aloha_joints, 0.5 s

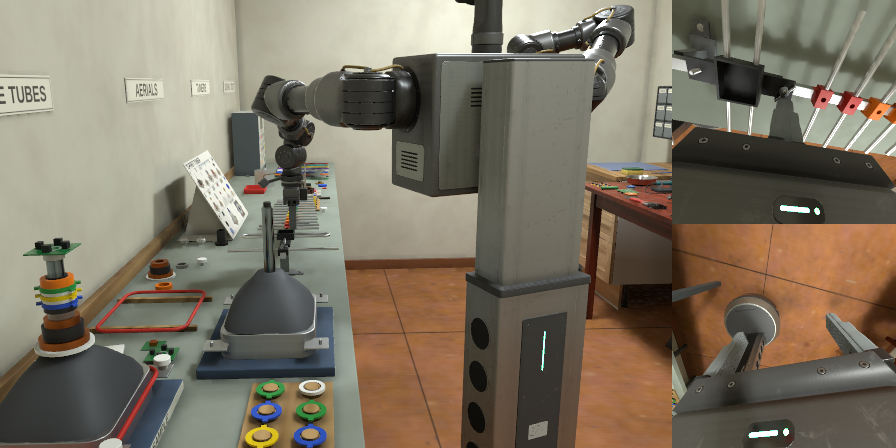R joints 136 52 -129 132 -73 20 156, 399 -359 312, 0 0 -100, 11 -99 0, 110. L joints 92 17 -121 60 -64 16 26, 644 246 104, 0 0 -100, 94 -35 0, 0. Torso joints 756. Base. Camera -1028 754 516, 91 -35 -23, -36 -93 -2
[1.600, 0.290, -2.107, 1.042, -1.115, 0.278, 0.457, 0.00, 2.378, 0.913, -2.243, 2.299, -1.272, 0.346, 2.731, 1.00, 0.756, 0.000, 0.000, 0.000]

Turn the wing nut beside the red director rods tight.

[1.605, 0.364, -2.107, 1.081, -1.113, 0.269, 0.418, 0.00, 2.378, 0.908, -2.241, 2.301, -1.271, 0.347, 2.738, 1.00, 0.756, 0.000, 0.000, 0.001]
